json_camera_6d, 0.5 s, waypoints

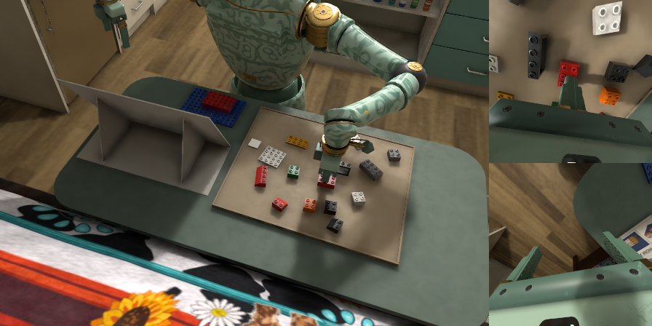R -408 -407 1336, -2 64 77, 64 60 -48, 110. L 226 39 1163, -2 63 77, -29 74 -61, 0. Base. Camera 957, 2 -64 -77
{"right": {"position": [-0.408, -0.407, 1.336], "rotation": [0.766, -0.482, 0.425, 0.642, 0.597, -0.481], "gripper": 0.110}, "left": {"position": [0.226, 0.039, 1.163], "rotation": [0.956, 0.237, -0.173, -0.293, 0.736, -0.610], "gripper": 0.000}, "base": [0.000, 0.000, 0.000]}

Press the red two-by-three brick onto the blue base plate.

{"right": {"position": [-0.407, -0.407, 1.336], "rotation": [0.766, -0.481, 0.426, 0.642, 0.594, -0.485], "gripper": 0.110}, "left": {"position": [0.225, 0.035, 1.157], "rotation": [0.954, 0.244, -0.176, -0.300, 0.730, -0.615], "gripper": 0.000}, "base": [0.000, 0.000, 0.000]}
